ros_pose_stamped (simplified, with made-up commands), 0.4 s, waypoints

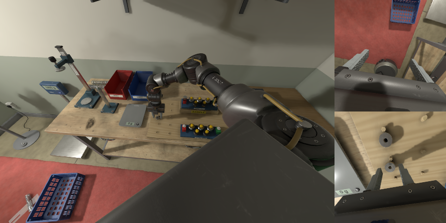R 544 -237 45, 0 0 -100, -61 -79 -1, 44. L 446 758 215, 2 1 -100, 79 -61 1, 110. Base. Head -32 52. Camera 89 -40 702, 54 -33 -78, -54 -84 -1
right_pose: {position: {x: 0.5441, y: -0.2369, z: 0.0449}, orientation: {x: -0.946, y: 0.324, z: -0.001, w: 0.002}}
right_gripper: {position: 0.0443}
left_pose: {position: {x: 0.4460, y: 0.7583, z: 0.2150}, orientation: {x: 0.897, y: 0.442, z: 0.009, w: 0.000}}
left_gripper: {position: 0.1100}
base: {forward: 0.0000, left: 0.0000, turn_left: 0.000}
head: {pan: -0.565, tilt: 0.901}

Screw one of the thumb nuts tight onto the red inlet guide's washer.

right_pose: {position: {x: 0.5440, y: -0.2375, z: 0.0286}, orientation: {x: -0.946, y: 0.325, z: -0.003, w: 0.003}}
left_pose: {position: {x: 0.4461, y: 0.7580, z: 0.2154}, orientation: {x: 0.896, y: 0.444, z: 0.003, w: -0.001}}
base: {forward: 0.0000, left: 0.0000, turn_left: -0.001}
